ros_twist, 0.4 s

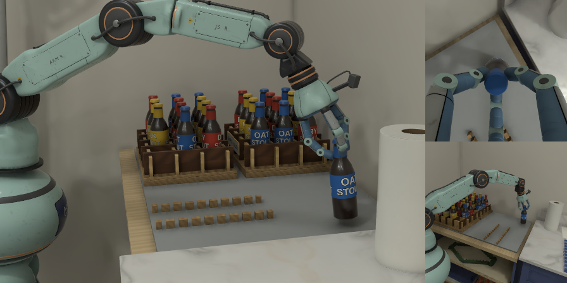R 692 -375 180, 40 -22 -89, -82 -52 -24, 23, tips 0 -19 147, 16 11 147, -17 10 147. Base. Camera 226 -1505 511, 17 95 -25, 98 -18 -3

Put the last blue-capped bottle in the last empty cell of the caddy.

twist: {linear: {x: -0.135, y: 0.174, z: 0.146}, angular: {x: 0.01, y: 0.05, z: 0.13}}
gripper: {position: 0.008}
thumb: {thumb_x: 0.000, thumb_y: 0.008, thumb_z: -0.004}
index: {index_x: -0.009, index_y: -0.011, index_z: -0.009}
middle: {middle_x: 0.011, middle_y: -0.005, middle_z: -0.009}
cmd_vel: {linear: {x: 0.000, y: 0.000}, angular: {z: 0.000}}
